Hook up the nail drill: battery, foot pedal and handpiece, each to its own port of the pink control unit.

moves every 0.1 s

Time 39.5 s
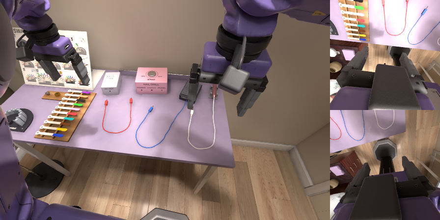C551 R526560298500600500598500478094e592513246 L425576343500600500598500478094e460505268

hold
B500500504
B500500516
B500500533
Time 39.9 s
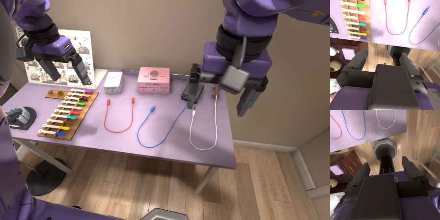C551 R526560298500600500598500478094e592513245 L425576343500600500598500478094e460505269

R498500500 L498500499 B500500548
B500500559
L497500499 B500500568
R499500500 B500500572
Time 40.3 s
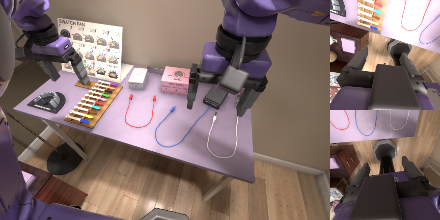C551 R526560298500600500598500478094e593513243 L425576343500600500598500478094e462505269

B500500572
B500500568
B500500561
B500500550
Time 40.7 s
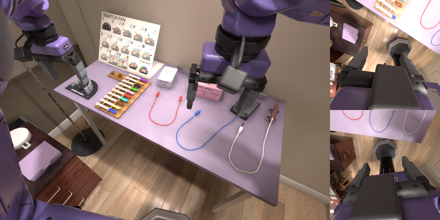C551 R526560298500600500598500478094e593513244 L425576343500600500598500478094e461505269

L501500500 B500500535
L502500500 B500500519
R502500499 B504500504
L503499501 B515500493
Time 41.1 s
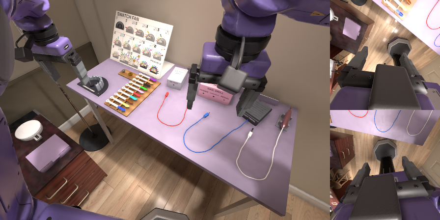C551 R526560298500600500598500478094e592513247 L425576343500600500598500478094e460505268

R502500501 B530500484
B544499478
B553499473
B557499472
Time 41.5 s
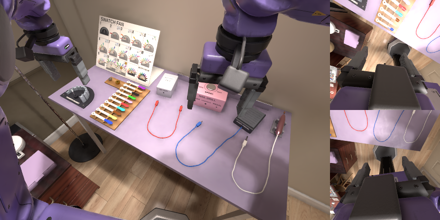C551 R526560298500600500598500478094e591513244 L426576343500600500598500478094e459505264

R502500500 B554499474
B546499477
B534499483
R498499496 B519500491
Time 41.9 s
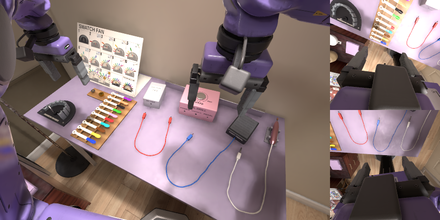C551 R526560297500600500598500478094e592513244 L425576343500600499598500478094e459505266

hold
hold
hold
hold
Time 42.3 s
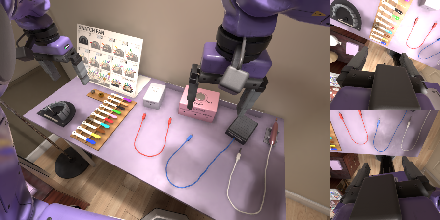C551 R526560298500600500598500478094e593513247 L426576343500600500598500478094e460506269

R502501503
hold
hold
hold
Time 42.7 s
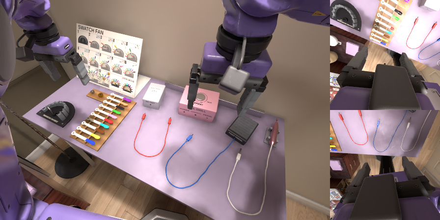C551 R526560298500600500598500478094e592513246 L426576343500600500598500478094e460505268

R496507511504499501500 L508509501502500500500
R492516527507497502500 L518521505503500499488
R487526542511496503500 L529534508504500499500e505501497
R484530550514495504500 L534541509505500499487e495497497
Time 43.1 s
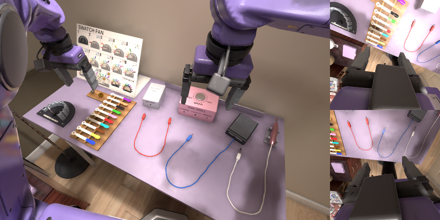C551 R523566308498600509598504482094e591515251 L433585345501600504598500478070e462506268

R482533553516494505500e499520529 L537543508506500499500e490496497
R481532553516494505500e499522529 L538543508507501499487e495499502
R482532553516494506500e498523528 L538543508507501499500e497502507
R482532554517494506489e496523526 L539544509507500498487e497503511
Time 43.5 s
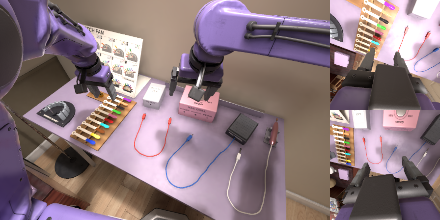C551 R517579328491596528599512491094e590523262 L447601348502599512597501477044e460506269

R482533555517494507500e496524525 L538544509506500498500e499506515
R481532554516494507481e494526525 L538544509506500498495e499508518
R481531554516494507500e493528524 L538544509507501498500e503511520
R482531553516494507482e492529524 L538544508507501498500e508514522
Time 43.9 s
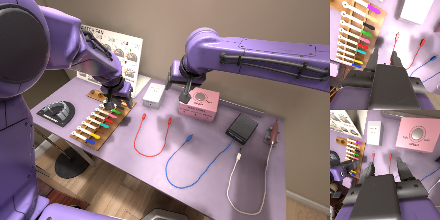C551 R511590349481587545598521502050e588532271 L462618351505598520597500477038e461509275

R482531553516494508500e491531523 L537545508506500499500
R481531553516494508481e489533522 L534544509505500499500
R481531553516495508500e487536521 L526539508e507520524
R481531553516495508482 L515530507502500499500e502516521
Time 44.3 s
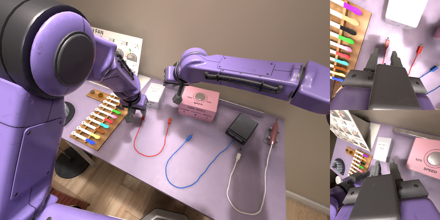C551 R504602368470575559595528513013e583544280 L473633353505597524597500477038e466516284

R481531552515494509500 L506518504
R481531551515494509491 L502507502
R482531551514495508500 L501501500
R483530548512496507500
